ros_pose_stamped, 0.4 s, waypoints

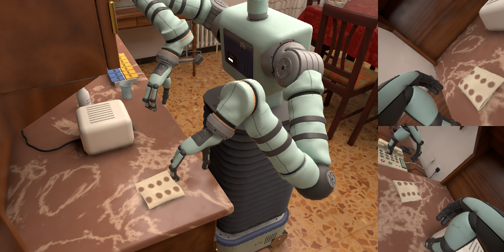R 431 109 140, 9 5 -99, 85 52 10, 36, tips 13 15 105, 18 64 105, 3 64 105. L 441 357 109, 10 1 -99, -99 -6 -10, 64, tips 12 -1 104, 18 -78 106, 3 -77 105. Camera 627 779 584, -32 -73 -60, -92 40 0
right_pose: {position: {x: 0.4310, y: 0.1094, z: 0.1404}, orientation: {x: 0.487, y: 0.872, z: 0.044, w: 0.025}}
right_gripper: {position: 0.0357}
right_thumb: {thumb_x: 0.0125, thumb_y: 0.0153, thumb_z: 0.1045}
right_index: {index_x: 0.0179, index_y: 0.0635, index_z: 0.1052}
right_middle: {middle_x: 0.0032, middle_y: 0.0637, middle_z: 0.1049}
left_pose: {position: {x: 0.4413, y: 0.3572, z: 0.1095}, orientation: {x: -0.726, y: 0.686, z: -0.034, w: 0.037}}
left_gripper: {position: 0.0636}
left_thumb: {thumb_x: 0.0122, thumb_y: -0.0011, thumb_z: 0.1045}
left_index: {index_x: 0.0178, index_y: -0.0775, index_z: 0.1056}
left_middle: {middle_x: 0.0031, middle_y: -0.0770, middle_z: 0.1052}

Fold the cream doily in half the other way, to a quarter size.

right_pose: {position: {x: 0.4323, y: 0.1088, z: 0.1395}, orientation: {x: 0.488, y: 0.872, z: 0.044, w: 0.025}}
right_thumb: {thumb_x: 0.0126, thumb_y: 0.0152, thumb_z: 0.1041}
right_index: {index_x: 0.0180, index_y: 0.0644, index_z: 0.1049}
right_middle: {middle_x: 0.0032, middle_y: 0.0637, middle_z: 0.1048}
left_pose: {position: {x: 0.4412, y: 0.3577, z: 0.1095}, orientation: {x: -0.726, y: 0.686, z: -0.034, w: 0.036}}
left_gripper: {position: 0.0639}
left_thumb: {thumb_x: 0.0122, thumb_y: -0.0009, thumb_z: 0.1044}
left_index: {index_x: 0.0178, index_y: -0.0777, index_z: 0.1056}
left_middle: {middle_x: 0.0031, middle_y: -0.0772, middle_z: 0.1052}
